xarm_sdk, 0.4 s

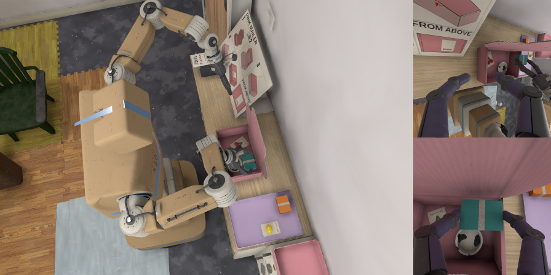R 498 -72 118, 63 0 -78, 0 -100 1, 64, tips 0 -41 146, 0 39 147. L 478 233 228, 23 -51 -83, 8 -84 54, 39, tips 0 28 146, 0 -28 147. Base. Camera 298 -492 1506, 3 38 -92, 98 -20 -5
right.set_servo_cartesian([498.1, -71.8, 117.6, 179.6, -38.8, 0.1])
right.set_gripper_position(432)
right.move_thumb(0.0, -41.3, 146.0)
right.move_index(0.0, 39.4, 146.6)
left.set_servo_cartesian([478.3, 233.0, 228.2, 146.8, -9.1, 11.0])
left.set_gripper_position(265)
left.move_thumb(0.0, 28.1, 145.8)
left.move_index(0.0, -27.8, 146.7)
base.move(0.0, 0.0, 0.0)

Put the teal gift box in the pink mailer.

right.set_servo_cartesian([503.5, -41.7, 113.7, 179.9, -39.0, 0.1])
right.set_gripper_position(334)
right.move_thumb(0.0, -29.1, 144.8)
right.move_index(0.0, 20.3, 143.5)
left.set_servo_cartesian([478.2, 232.9, 228.0, 146.8, -9.0, 10.9])
left.set_gripper_position(262)
left.move_index(0.0, -28.0, 145.9)
base.move(0.0, 0.1, 0.0)
